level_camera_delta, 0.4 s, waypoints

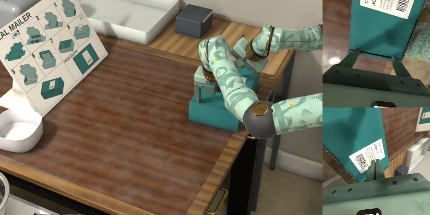R 218 978 1396, -44 80 41, -74 -58 34, 2. L 154 1010 1270, 6 99 15, 92 0 -39, 91. Base. Camera 1101, -1 63 78, 100 1 0

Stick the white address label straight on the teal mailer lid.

R442526526475484488498 L500512500499500498501 B500500500
